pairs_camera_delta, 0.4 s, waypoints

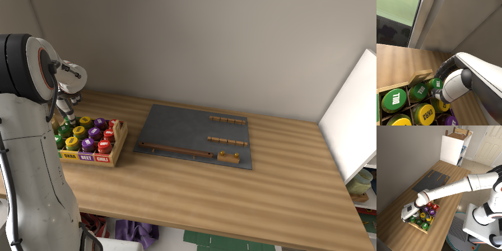R -510 -37 938, -9 73 68, -66 -55 51, 34, tips 22 37 176, 34 91 178, 9 92 178, -14 61 79, -31 60 72. Base. Camera 743, 7 -74 -67

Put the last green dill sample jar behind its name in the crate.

position x=+0 y=+2 z=+2 rotation rx=+0.2 ry=+0.0 rz=+0.0 grip=-15 thumb thumb_x=+2 thumb_y=+21 thumb_z=-5 index index_x=-1 index_y=-12 index_z=-3 middle middle_x=-1 middle_y=-11 middle_z=-5 ring ring_x=-1 ring_y=+0 ring_z=+0 little little_x=+1 little_y=+0 little_z=+0 | base forward=+0 left=+0 turn_left=+0.0
